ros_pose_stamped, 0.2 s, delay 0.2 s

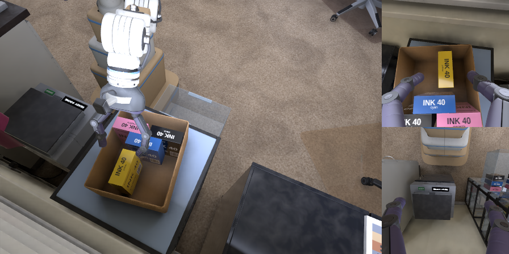R 281 13 617, 0 0 -100, 0 100 0, 126, tips 0 -74 146, 0 74 147. L 623 509 573, 58 11 -81, 19 -98 0, 71, tips 0 44 146, 0 -43 147. Camera 736 716 1028, -44 -16 -88, -42 91 4
right_pose: {position: {x: 0.2813, y: 0.0132, z: 0.6174}, orientation: {x: 0.000, y: -1.000, z: 0.001, w: 0.001}}
right_gripper: {position: 0.1261}
right_thumb: {thumb_x: 0.0000, thumb_y: -0.0744, thumb_z: 0.1461}
right_index: {index_x: 0.0000, index_y: 0.0737, index_z: 0.1467}
left_pose: {position: {x: 0.6229, y: 0.5089, z: 0.5731}, orientation: {x: -0.947, y: -0.088, z: -0.309, w: 0.031}}
left_gripper: {position: 0.0707}
left_thumb: {thumb_x: 0.0000, thumb_y: 0.0440, thumb_z: 0.1460}
left_index: {index_x: 0.0000, index_y: -0.0433, index_z: 0.1468}

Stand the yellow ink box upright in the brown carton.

right_pose: {position: {x: 0.2813, y: 0.0133, z: 0.6174}, orientation: {x: 0.000, y: -1.000, z: 0.001, w: 0.001}}
right_index: {index_x: 0.0000, index_y: 0.0736, index_z: 0.1468}
left_pose: {position: {x: 0.6057, y: 0.5058, z: 0.6131}, orientation: {x: -0.948, y: -0.088, z: -0.306, w: 0.030}}
left_gripper: {position: 0.0713}
left_thumb: {thumb_x: 0.0000, thumb_y: 0.0443, thumb_z: 0.1460}
left_index: {index_x: 0.0000, index_y: -0.0438, index_z: 0.1468}
